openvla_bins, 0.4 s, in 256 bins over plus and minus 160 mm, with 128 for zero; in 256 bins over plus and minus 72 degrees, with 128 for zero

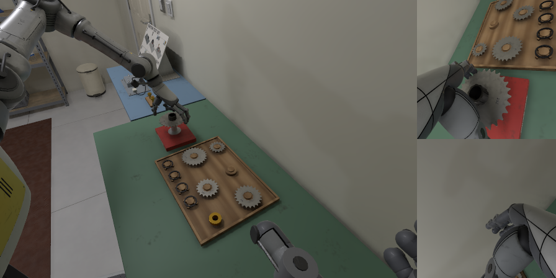R 97 65 145, -11 -61 78, 95 15 26, 104, tips 9 -10 133, 25 112 135, 7 113 135, -11 113 131. L -188 -93 980, -20 73 65, -94 -34 9, 104, tips 10 1 133, 25 -146 109, 7 -147 110, -11 -33 85. Base. Camera 654, -3 -77 -64

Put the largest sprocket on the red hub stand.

128 128 128 128 128 128 255 128 128 128 128 128 128 128 128 128 128 128 128 132 121 120 128 128 128 255 128 127 128 128 128 128 128 128 128 128 128 128 128 128 128
